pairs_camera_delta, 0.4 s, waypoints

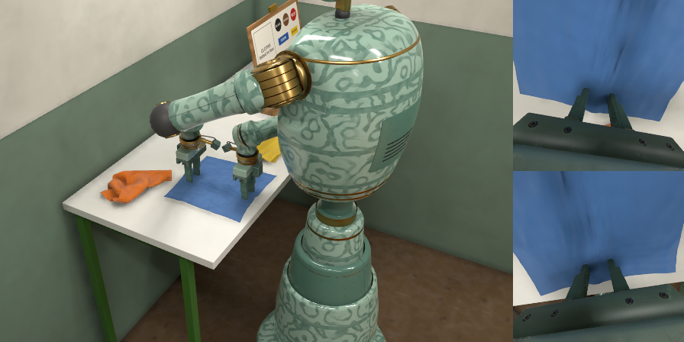R -26 66 1765, 0 82 57, 45 -51 74, 34. L -210 14 1841, 0 82 58, -44 52 -73, 35. Base. Camera 1075, 0 -82 -57

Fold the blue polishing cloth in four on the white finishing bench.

R: position x=+0 y=+2 z=+2 rotation rx=-0.1 ry=+0.1 rz=+0.0 grip=-3 | L: position x=+0 y=+3 z=+1 rotation rx=+0.0 ry=+0.0 rz=-0.1 grip=-4 | base forward=+0 left=+0 turn_left=+0.0
